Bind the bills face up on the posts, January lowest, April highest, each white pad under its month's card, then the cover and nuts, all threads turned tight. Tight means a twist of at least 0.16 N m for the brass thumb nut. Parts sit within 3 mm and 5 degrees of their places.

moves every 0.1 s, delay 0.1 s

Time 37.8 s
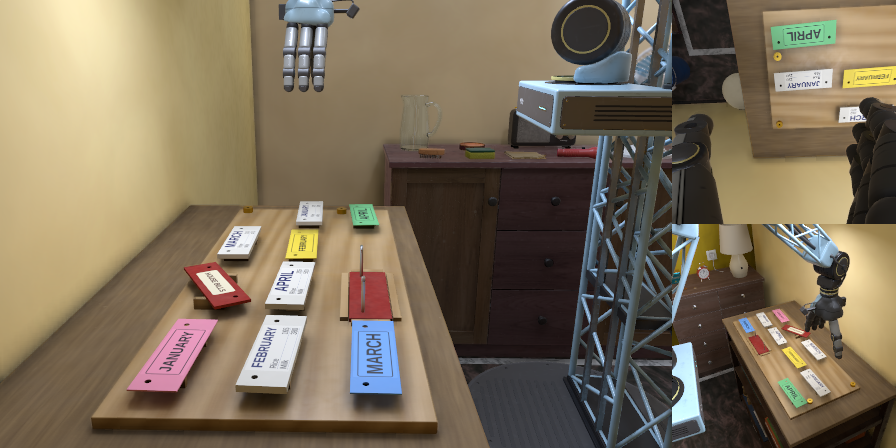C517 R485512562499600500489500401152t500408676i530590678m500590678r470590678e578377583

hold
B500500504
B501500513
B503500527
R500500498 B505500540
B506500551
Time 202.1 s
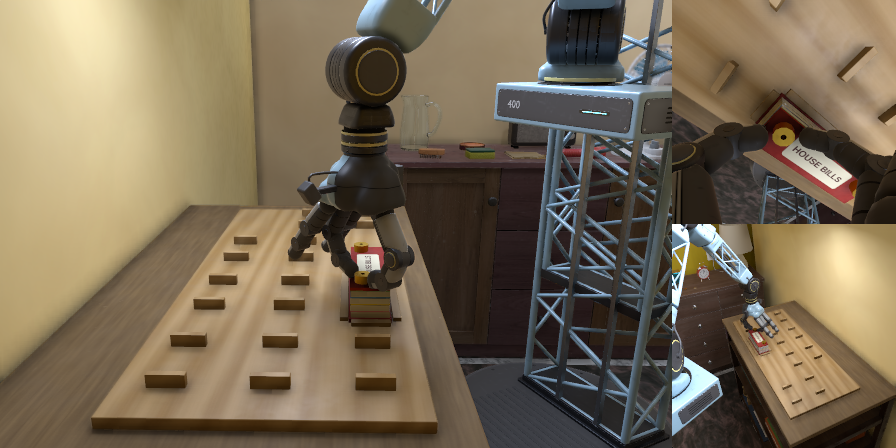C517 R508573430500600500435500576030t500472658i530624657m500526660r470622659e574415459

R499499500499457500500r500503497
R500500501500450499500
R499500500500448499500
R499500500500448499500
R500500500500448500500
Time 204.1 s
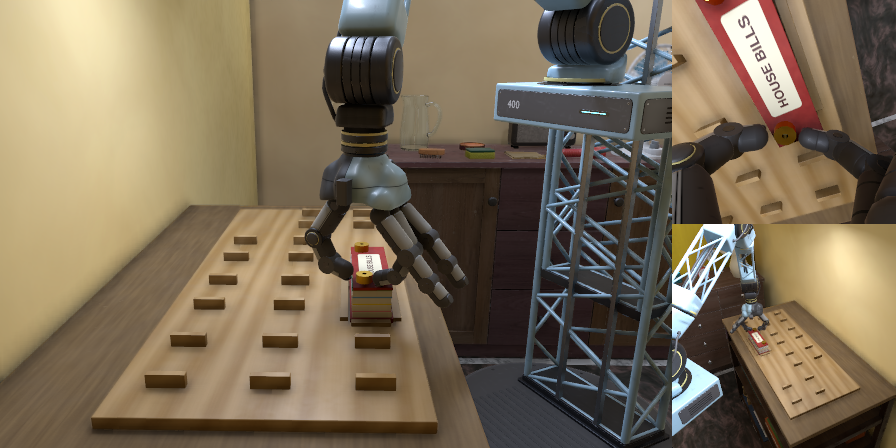C517 R509573429500600500596500471030t500472658i530624657m500525660r470622659e534416499

R500500501500449500500
R500500501500450499500
R500500501500450499500
R500500500499453500500
R500500500499460500500
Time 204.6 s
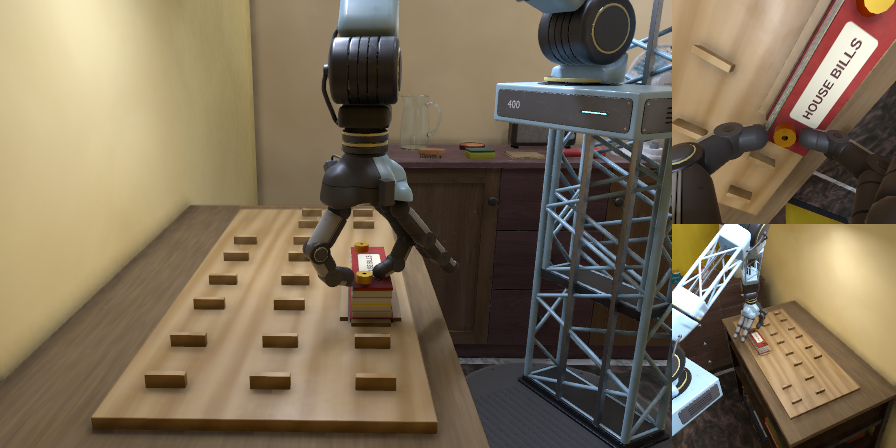C517 R508573430500600500580500559030t500472658i530624657m500525660r470622659e525422509

R500500501500470500500
R500500500500484500500
hold
R501500500500500500500
R500500500
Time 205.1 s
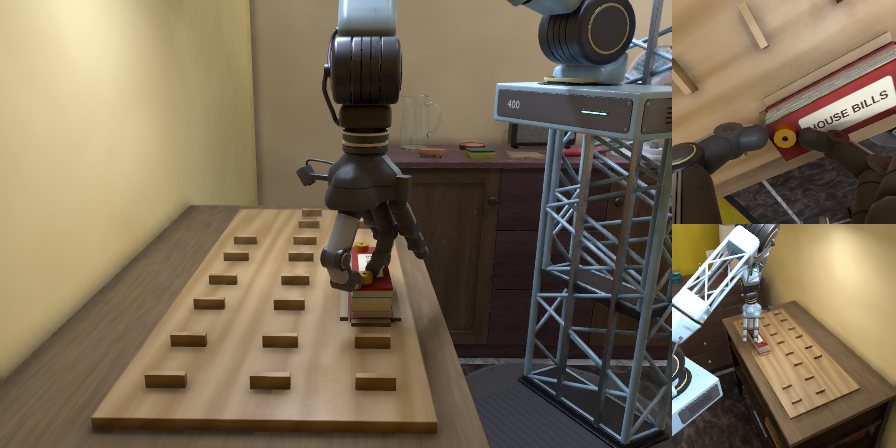C517 R509573430500600500554500584030t500472658i530624657m500525660r470622659e522424512

R500500500t500502500m500497500r500503498
R501499501500500500500t500505500m500495500
R502499501500499500500m500495500
Rt500504500m500495500
R500500500500499500500t500503500
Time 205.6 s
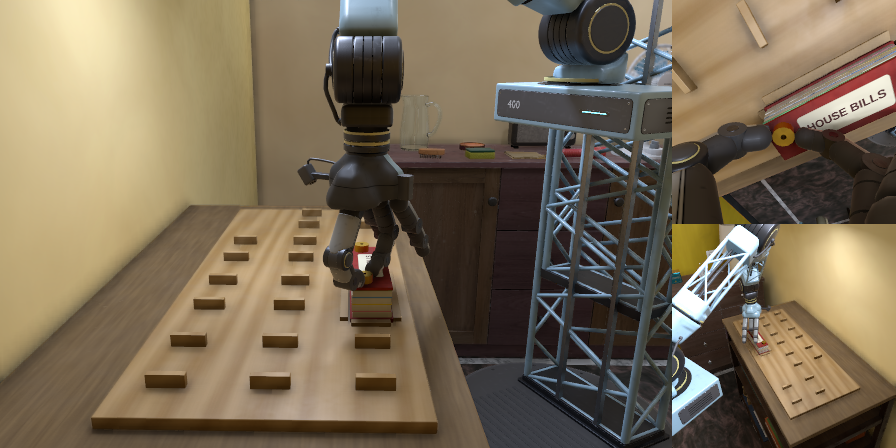C517 R509573430500600500553500585020t500476658i530624657m500520660r470624657e522424512

R500500500500499500500t500499500m500499500
R500500500500503500500t500501498i500497503m500494497r500497503
R500500500500514500500t500504497i500493506m500489494r500493506
R500500499500528500500t500507496i500493506m500487493r500493506
R500500499500540500500i500492506m500489494r500492506
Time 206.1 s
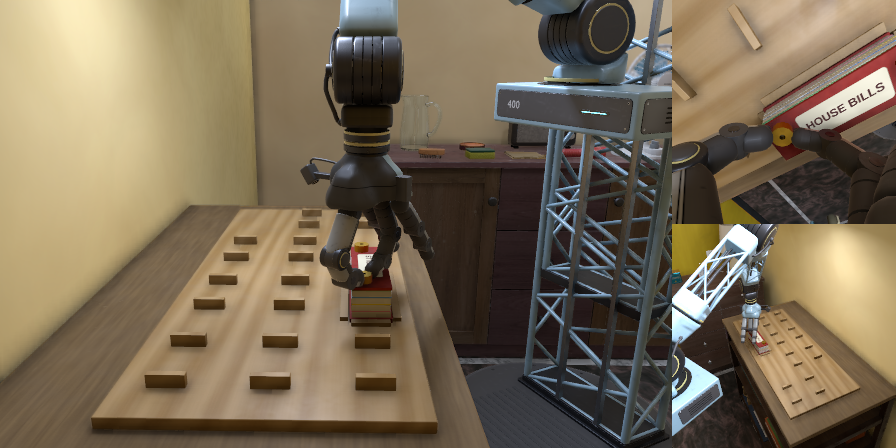C517 R509573430500600500569500573016t500477657i530619662m500517659r470619662e524422510

R500499499500547500500t500508497i500492506m500488494r500492506
R500499499500550500500i500492506m500488495r500492506
R500499500500550500500i500492505r500492505
R500499500501551500500t500506498i500492505m500489495r500492505
R500500500501552500500i500492505m500490495r500492505
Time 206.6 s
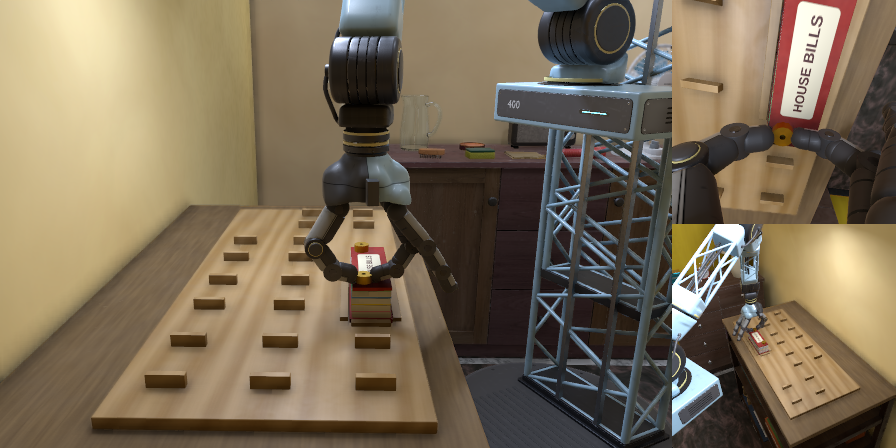C517 R509573429500600500600500491016t500478657i530607670m500517660r470607670e533416500

R499500500501552501500t500505498i500492505m500491496r500492505
R499500500500552501500t500504499i500494503m500492497
R500500500500552500500i500497501m500493497
R500500500500552500500t500503499i500498500r500499500e521494478
R500500500501553500500i500497501m500494497
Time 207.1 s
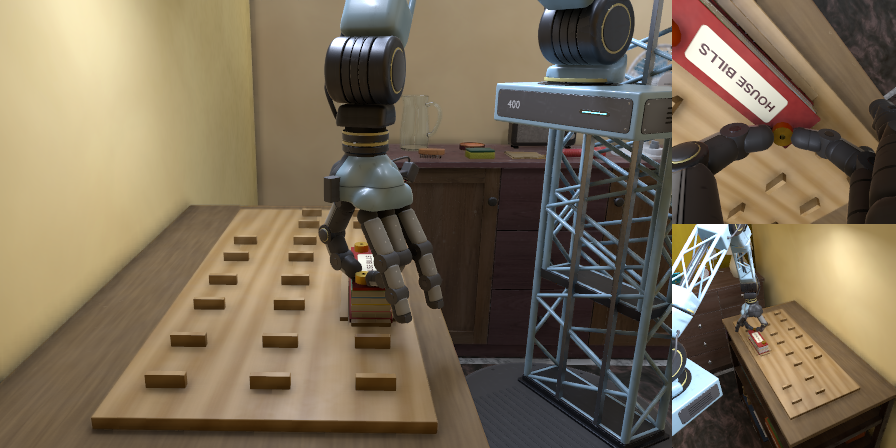C517 R509573429500600500550500413016t500477657i530598675m500517660r470599675e543412490

R500500501501553500500i500496502r500499500
R499501501500552501500r500497501
R499500501500552501500
R500500501500552500500r500497501
R500500501501552500500t500504498m500493497
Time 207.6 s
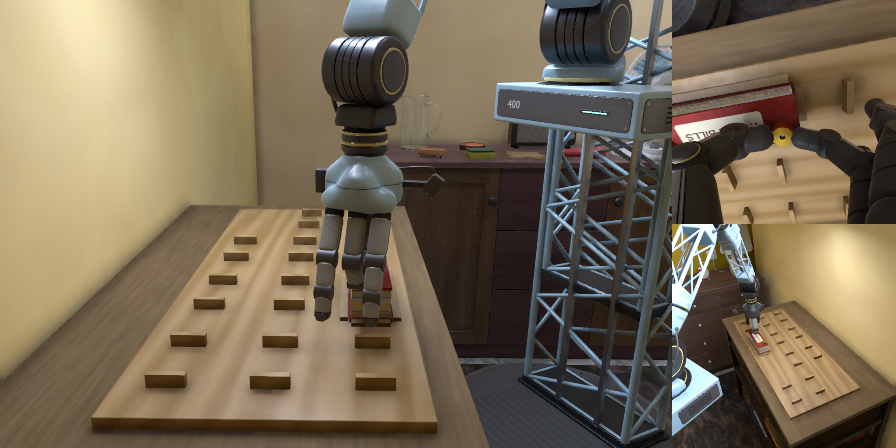C517 R508573429500600500457500410017t500477657i530595677m500517660r470596676e553410480

R500500501501552500500
R500500500500552501500
R500500501500552501500
R500500501500553501500
R500500500501553500500
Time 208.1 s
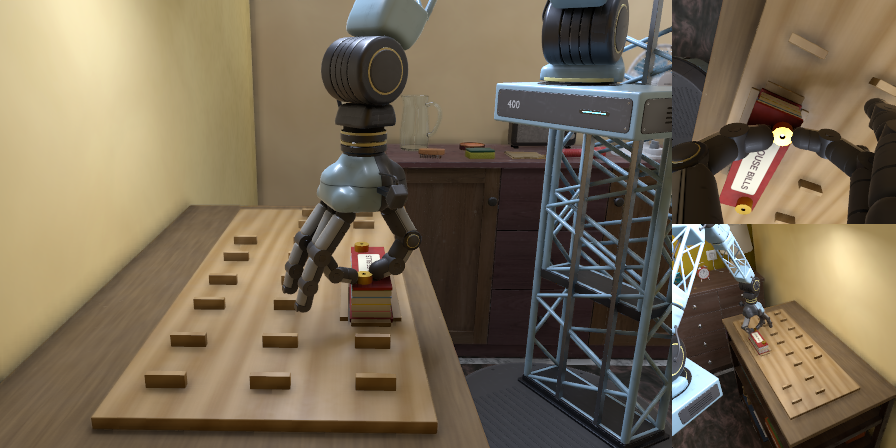C517 R508573430500600500401500484016t500477657i530595677m500517660r470595676e563411470

R501500500501552500500
R501500500500552501500
R501500500500551501500t500503499m500495498
R501500500500544501500t500501500m500498500
R500500500501534501500t500499500m500501500
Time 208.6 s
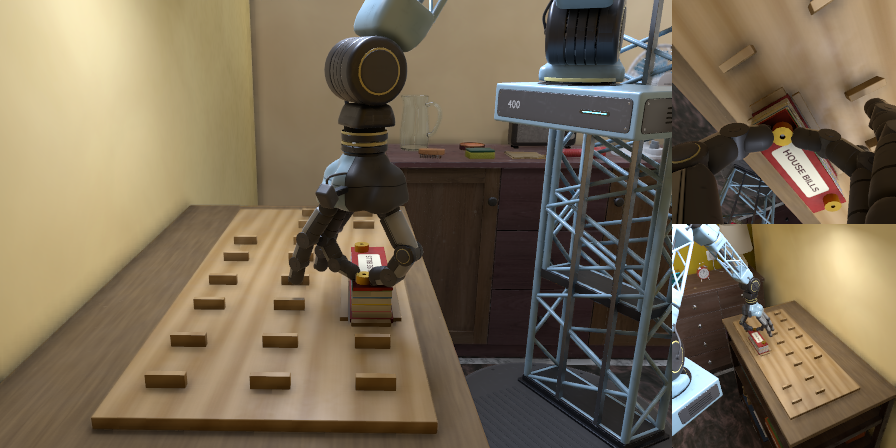C517 R509573430500600500427500568017t500477657i530595677m500518660r470595676e573414461

R500500500501519500500
R499501500500507500500t500499500
Rt500499500m500501500
Rt500496500m500503500
Rt500493501i500510495m500507500r500510495
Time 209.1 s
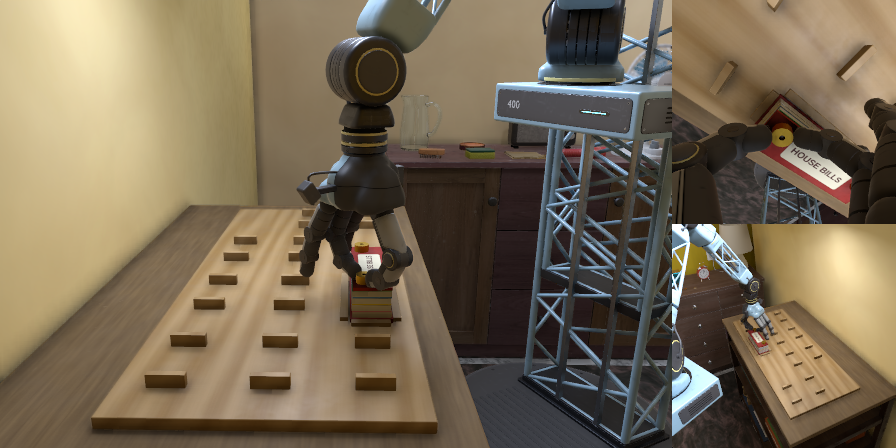C517 R509573430500600500440500580021t500475657i530595677m500520660r470595676e575415459

Rt500495500i500517491r500519489
Rt500499500i500522486r500520488
R501500500500498500500m500501500r500518488
R500500500500487500500i500513490r500511492
R500500501500474500500r500507494
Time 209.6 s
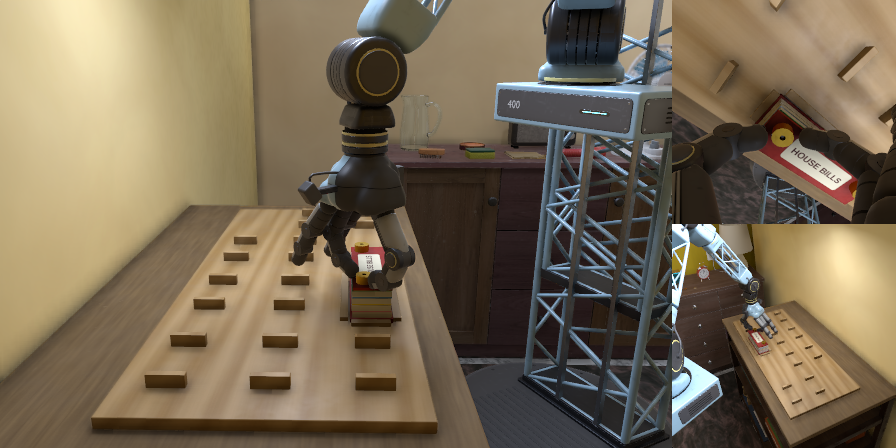C517 R509574430500600500435500576030t500472657i530619662m500526660r470620661e575415459

R500500501500461500500i500505496r500504496
R500500501500452499500i500502498e483494515
R499499500500448499500
R500500499500448499500r500501499
R500500500499448499500
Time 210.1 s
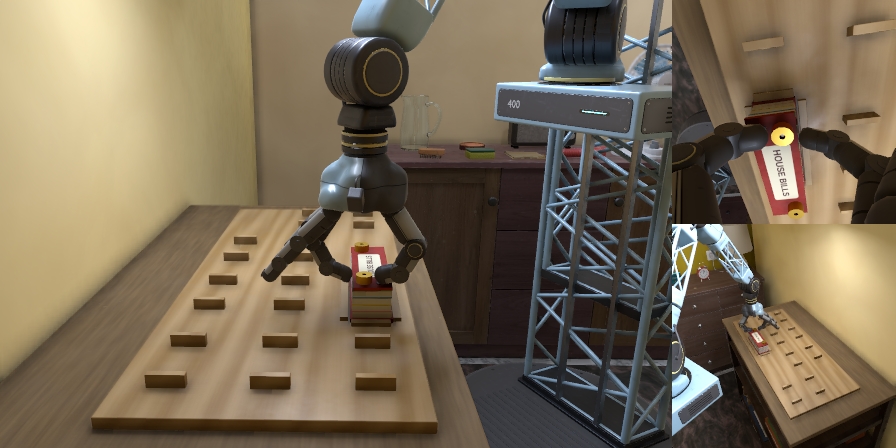C517 R508573430500600500400500501030t500472657i530624657m500525660r470624657e566412467

R500500500499448499500
R500499500500448500500
R500499500500448500500
R501500499500448499500
R502500499500448499500
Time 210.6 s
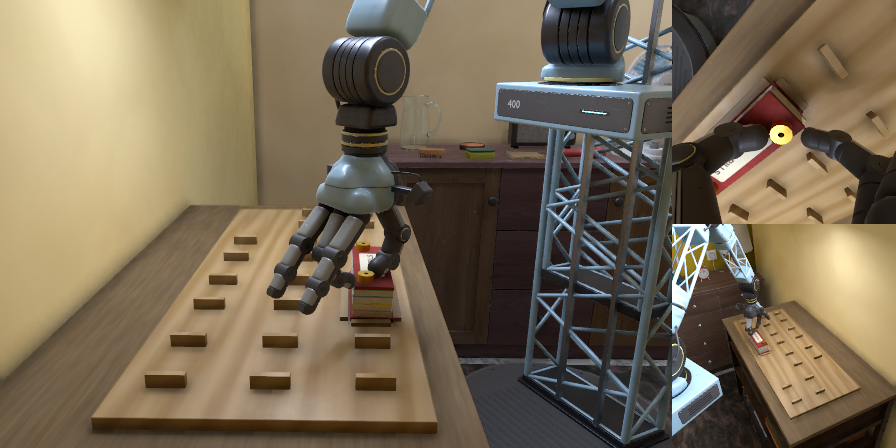C517 R508573430499600500441500419032t500472657i530624657m500528661r470624657e555410477

R503501499500448499500m500497499
R502500501500448499500m500496498
R500500501500448499500m500498499
R500500500499448499500m500499500
R501500499499448499500m500501500
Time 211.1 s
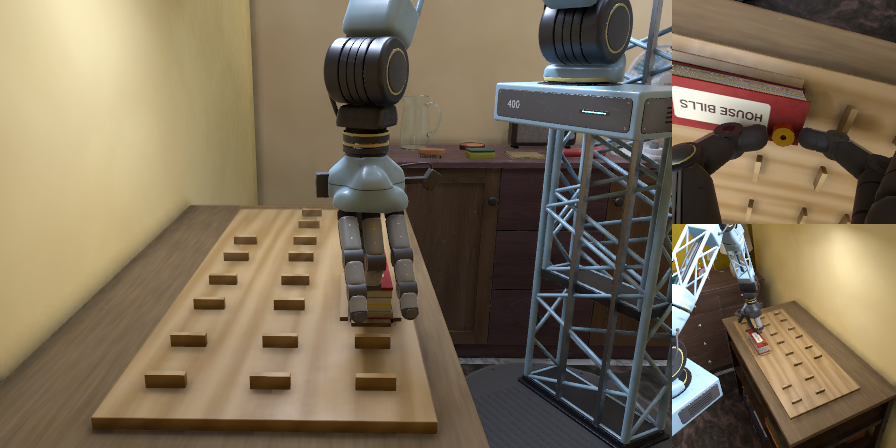C517 R509573429500600500533500406029t500472658i530624657m500525660r470624657e545412487

R501500501500448499500
R501500501500448500500
R501500500499448500500
R500499500499448499500
R500500501500449499500
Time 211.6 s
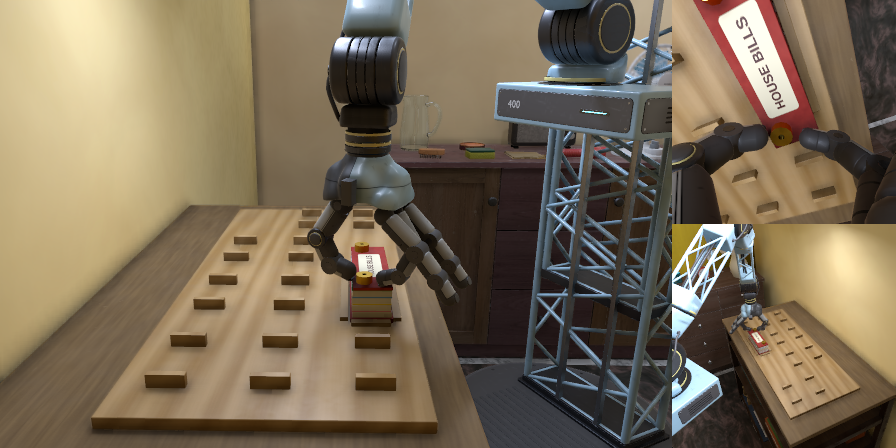C517 R509573429500600500596500473030t500472658i530624657m500526660r470624657e535415498

R500500501500450500500
R501500500500450500500
R500500500500450499500
R500501501500451499500t500501500m500499500
R500500501499457500500t500505500m500496500
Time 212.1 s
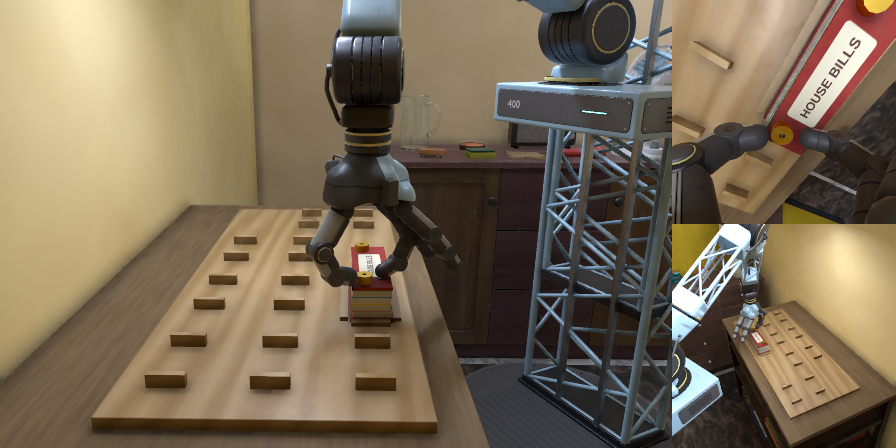C517 R509573430500600501579500561030t500472658i530624657m500526660r470624657e525421508

R501499500499465500500
R500499500500478500500t500504500m500495500
R500501500500491500500t500503500m500496500
R501501500500498500500t500499500m500499500
Rt500501499i500497502m500497498r500498502
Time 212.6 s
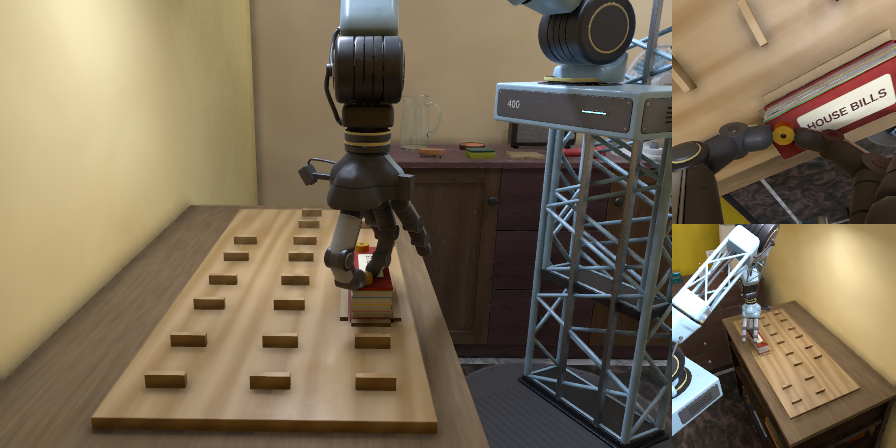C517 R509573430500600500553500585020t500476658i530624657m500520660r470624657e522424512

R500500500500510500500t500504497i500493506m500493496r500495504
R500500500500523500500t500506497i500492506m500490495r500493506
R500499500500536500500t500506497i500492506m500490495r500492506
R500499500500545500500i500492506m500491496r500492506
R500499500500549500500t500508497i500492505m500489496r500492505
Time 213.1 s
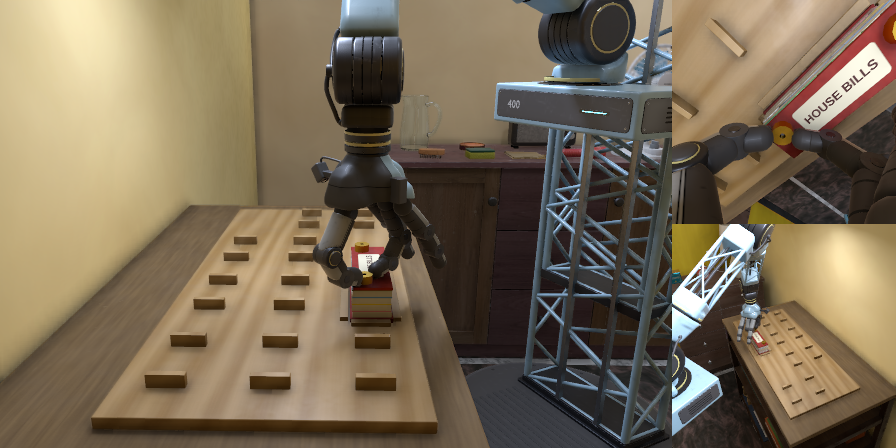C517 R509573430500600500586500551017t500477657i530614665m500518658r470615664e527420507

R500500500500550500500i500492505r500492505
R500500500501551500500i500492505r500492505
R500500500501551500500i500492505r500493504
R500500500500552501500i500492504r500494504
R500500500500552501500i500491504r500494504
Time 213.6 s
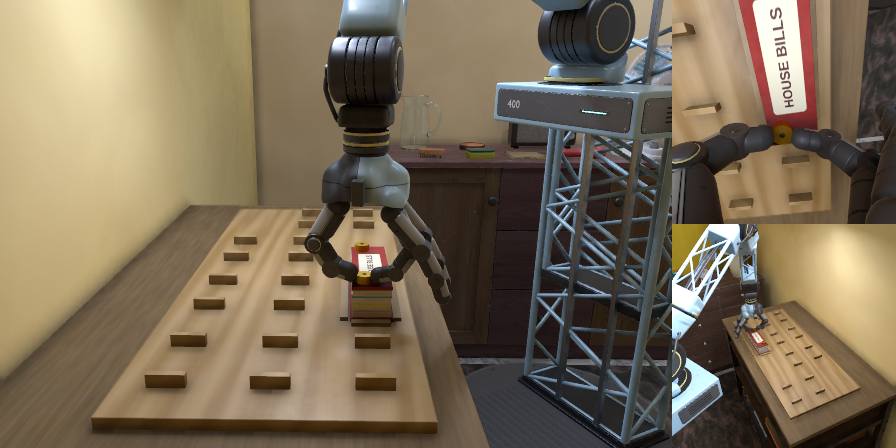C517 R509573429500600500592500461016t500478657i530601673m500517659r470604671e536414497

R500500500501552500500t500507497i500493503m500490495r500494503
R500500500501552500500r500493504
R500501500500553500500e523494478
R501501500500553501500t500506497m500491496r500496502
R501500500501552501500
